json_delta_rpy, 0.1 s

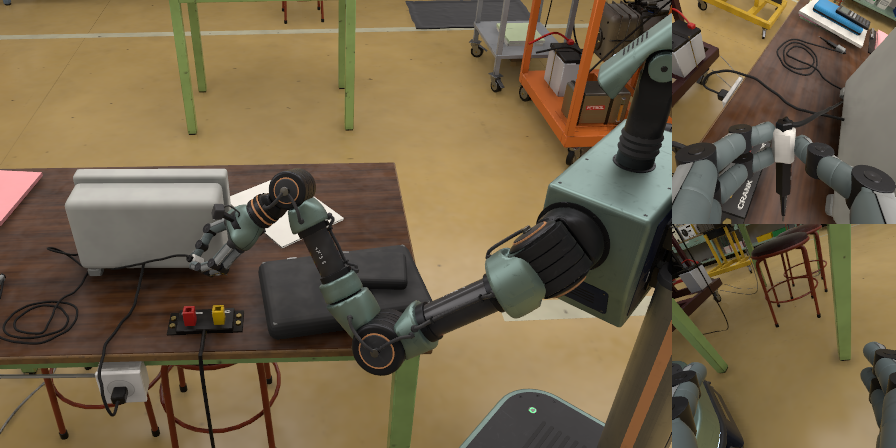R 366 -337 429, 52 77 -37, 75 -62 -23, 126, tips 0 -75 146, 12 74 147, -12 74 147. L 626 506 878, 53 57 -63, 83 -50 24, 12, tips 0 15 145, 12 -15 146, -12 -14 146. Camera -222 1075 1678, 54 -61 -59, -75 -66 0

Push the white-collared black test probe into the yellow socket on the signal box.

{"left": {"position": {"x": -2.6, "y": 1.0, "z": 1.1}, "rotation": {"roll": 1.5, "pitch": -0.2, "yaw": -0.6}, "grip": 0.00}}
